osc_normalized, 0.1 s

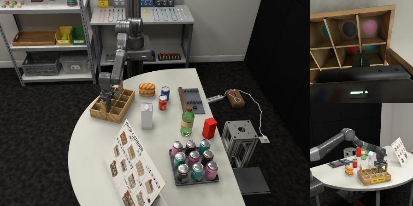R 742 -230 64, 0 0 -100, 91 -42 0, 3. Base. Camera 2029 -117 1184, -75 11 -65, 13 99 2

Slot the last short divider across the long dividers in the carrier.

[0.000, 0.000, 0.000, 0.000, 0.000, 0.000, 0.73, 0.000, 0.000, 0.000]
